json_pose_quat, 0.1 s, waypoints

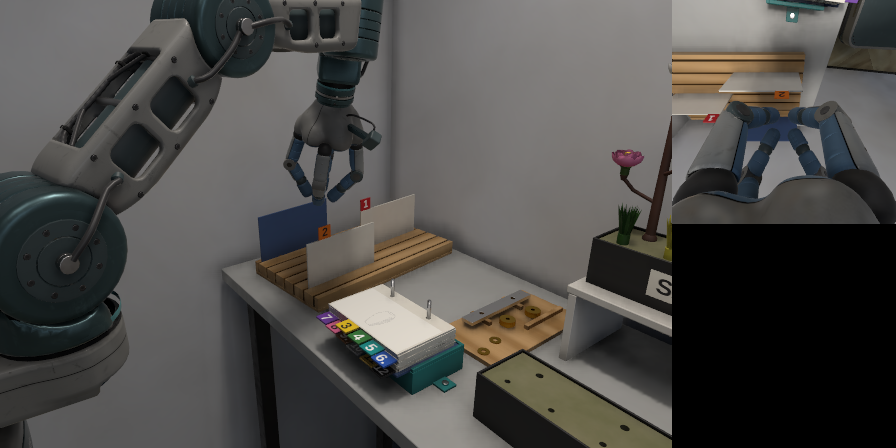R 669 183 203, -1 26 -97, -73 65 19, 24, tips 0 -21 158, 21 0 157, 0 21 157, -21 0 158. Base. Camera 182 -506 471, 56 74 -37, 79 -61 -2
{"arm": {"position": [0.669, 0.183, 0.203], "rotation": [0.046, -0.398, 0.908, 0.122], "gripper": 0.024, "thumb": [0.000, -0.021, 0.158], "index": [0.021, 0.000, 0.157], "middle": [0.000, 0.021, 0.157], "ring": [-0.021, 0.000, 0.158]}, "base": [0.000, 0.000, 0.000]}

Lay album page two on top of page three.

{"arm": {"position": [0.671, 0.183, 0.188], "rotation": [0.033, -0.400, 0.912, 0.085], "thumb": [0.000, -0.022, 0.158], "index": [0.022, 0.000, 0.158]}}
